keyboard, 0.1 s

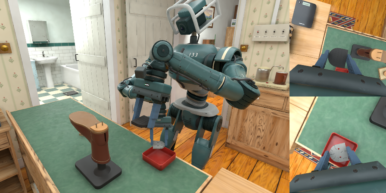R 64 460 677, -1 93 -37, -100 2 8, 53. L -5 236 462, -25 93 -27, -72 1 70, 54. Base. Camera 1335, 0 33 95, 100 0 0

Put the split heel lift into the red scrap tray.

R> f1 x10 L> x10
